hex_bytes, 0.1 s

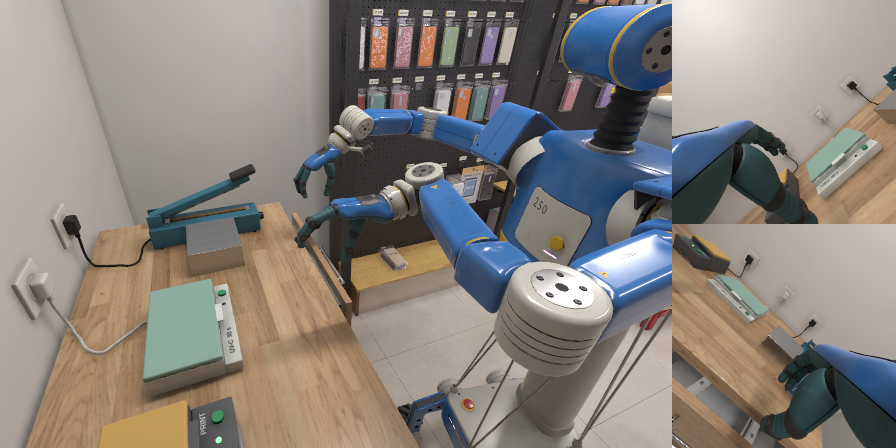R -54 425 897, -11 99 -4, -92 -11 -37, 50, tips 15 14 125, 21 79 125, 4 79 126. L -17 370 540, -53 82 -22, 76 57 30, 92, tips 15 7 125, 21 -101 126, 4 -101 125. Base. Camera 567, 1 51 86, 100 -1 0

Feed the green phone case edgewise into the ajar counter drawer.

8008008008008008007AF80080080080080080080080080080080080080080080009C800800800800800800800800800800800800
